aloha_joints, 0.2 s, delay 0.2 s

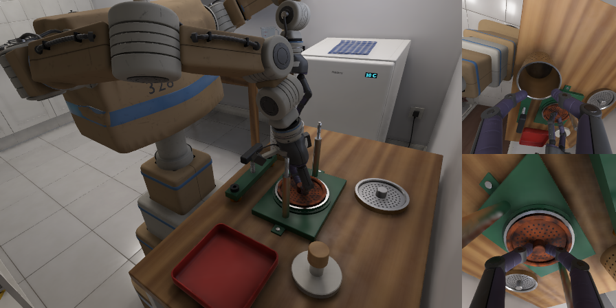R joints 103 -4 -113 74 -58 10 32, 459 -5 43, 15 18 -97, -76 65 0, 16, tips 0 -16 145, 0 16 146. L joints 121 34 -105 126 -66 17 22, 336 168 140, 6 -20 -98, 95 30 0, 39, tips 0 29 146, 0 -27 147. Torso joints 455. Base. Camera 640 -469 459, -53 65 -54, 80 59 -9
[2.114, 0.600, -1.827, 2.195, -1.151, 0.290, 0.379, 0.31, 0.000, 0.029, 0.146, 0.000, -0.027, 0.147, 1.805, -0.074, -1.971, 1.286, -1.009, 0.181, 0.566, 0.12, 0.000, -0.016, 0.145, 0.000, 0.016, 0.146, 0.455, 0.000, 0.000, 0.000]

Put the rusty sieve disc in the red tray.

[2.115, 0.601, -1.827, 2.197, -1.151, 0.290, 0.380, 0.31, 0.000, 0.028, 0.146, 0.000, -0.028, 0.147, 1.857, -0.068, -1.953, 1.302, -1.032, 0.219, 0.580, 0.00, 0.000, 0.003, 0.136, 0.000, -0.014, 0.131, 0.455, 0.000, 0.000, 0.000]
